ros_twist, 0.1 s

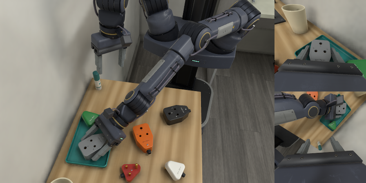R 573 -193 223, 12 -7 -99, 83 -55 14, 72. L 778 -192 23, 72 -49 -49, -57 -82 0, 74. Camera 1038 76 708, -61 -23 -76, -35 94 0

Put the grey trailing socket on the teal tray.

right_twist: {linear: {x: 0.000, y: 0.000, z: 0.000}, angular: {x: 0.00, y: 0.00, z: 0.00}}
right_gripper: {position: 0.072}
left_twist: {linear: {x: -0.035, y: 0.034, z: 0.065}, angular: {x: 0.00, y: 0.00, z: 0.00}}
left_gripper: {position: 0.074}
